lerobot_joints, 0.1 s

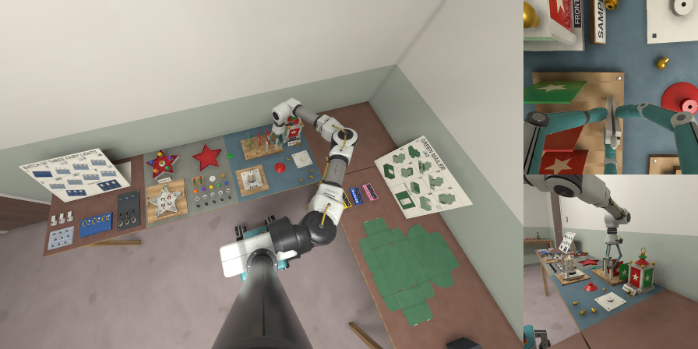R joints 87 46 -104 69 -87 74 54, 615 -294 112, -1 -1 -100, -86 50 0, 12, tips 0 -11 199, 12 7 199, -12 6 199. Torso joints 421. Base. Camera 40 -25 1140, 34 -10 -93, -28 -96 0
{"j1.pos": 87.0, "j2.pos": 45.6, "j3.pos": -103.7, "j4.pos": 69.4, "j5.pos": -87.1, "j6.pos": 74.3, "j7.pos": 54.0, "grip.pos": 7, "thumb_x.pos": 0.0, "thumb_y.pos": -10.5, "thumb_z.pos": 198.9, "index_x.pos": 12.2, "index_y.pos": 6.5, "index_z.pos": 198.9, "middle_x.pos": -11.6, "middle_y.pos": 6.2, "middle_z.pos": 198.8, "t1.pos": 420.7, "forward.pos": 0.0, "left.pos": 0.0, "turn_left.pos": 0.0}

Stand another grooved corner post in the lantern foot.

{"j1.pos": 91.5, "j2.pos": 46.9, "j3.pos": -102.5, "j4.pos": 72.7, "j5.pos": -86.4, "j6.pos": 79.3, "j7.pos": 55.7, "grip.pos": 0, "thumb_x.pos": 0.0, "thumb_y.pos": -2.6, "thumb_z.pos": 195.9, "index_x.pos": 1.9, "index_y.pos": 0.3, "index_z.pos": 195.0, "middle_x.pos": -1.3, "middle_y.pos": 0.9, "middle_z.pos": 194.7, "t1.pos": 420.8, "forward.pos": 0.0, "left.pos": 0.0, "turn_left.pos": 0.0}
